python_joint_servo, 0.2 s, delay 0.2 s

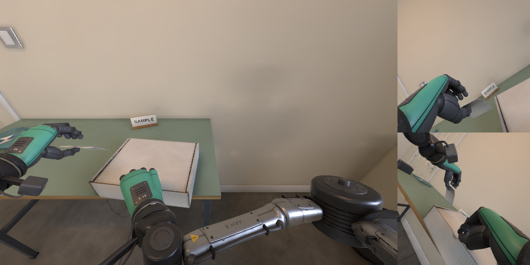R joints 78 15 -92 126 -7 -80 80, 413 167 111, 52 32 -79, 67 43 61, 0, tips 14 42 124, 21 51 126, 4 50 125, -12 51 122, -28 53 109. L joints -14 46 33 137 29 -36 28, 514 361 188, 74 0 -67, -67 -1 -74, 22, tips 15 -28 125, 21 -65 125, 4 -65 125, -12 -65 122, -27 -68 110. Torso joints 181. Base. Head 0 22. Camera 185 0 444, 83 0 -56, 0 -100 0
right.servo_j([1.362, 0.270, -1.605, 2.198, -0.115, -1.391, 1.390])
right.gripper.move(0.000)
right.move_thumb(0.014, 0.042, 0.124)
right.move_index(0.021, 0.051, 0.126)
right.move_middle(0.004, 0.050, 0.125)
right.move_ring(-0.012, 0.051, 0.122)
right.move_little(-0.028, 0.053, 0.109)
left.servo_j([-0.250, 0.794, 0.573, 2.399, 0.515, -0.632, 0.485])
left.gripper.move(0.022)
left.move_thumb(0.015, -0.028, 0.125)
left.move_index(0.021, -0.065, 0.125)
left.move_middle(0.004, -0.065, 0.125)
left.move_ring(-0.012, -0.065, 0.122)
left.move_little(-0.027, -0.068, 0.110)
torso.move(0.181)
base.move(0.000, 0.000, 0.000)
head.move(0.002, 0.382)

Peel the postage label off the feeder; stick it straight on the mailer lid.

right.servo_j([1.283, 0.232, -1.740, 2.130, -0.350, -1.415, 1.499])
right.move_thumb(0.015, 0.045, 0.123)
right.move_index(0.021, 0.048, 0.125)
right.move_middle(0.004, 0.049, 0.125)
right.move_little(-0.027, 0.053, 0.109)
left.servo_j([-0.249, 0.797, 0.580, 2.401, 0.521, -0.635, 0.486])
left.move_thumb(0.016, -0.028, 0.124)
torso.move(0.179)
head.move(-0.001, 0.384)
